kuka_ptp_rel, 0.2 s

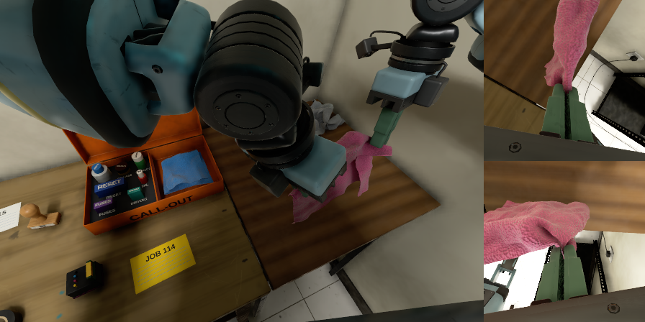R joints 130 53 -88 104 111 -106 22, 449 -279 1045, -19 1 -98, 52 -85 -11, 3. L joints 138 9 -92 113 96 -62 56, 364 -114 1045, 13 -41 -90, -78 -60 15, 3. Torso joints 405. Base. Head -6 49. Camera 192 -8 1307, 66 -7 -75, -10 -100 0

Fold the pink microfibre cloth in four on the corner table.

R: PTP_REL {A1 -2.01, A2 -0.70, A3 0.00, A4 0.26, A5 -3.29, A6 2.59, A7 -4.35}
R: GRIP(3.3)
L: PTP_REL {A1 -1.26, A2 0.14, A3 -1.92, A4 -0.80, A5 -1.56, A6 -0.16, A7 -0.93}
L: GRIP(3.2)
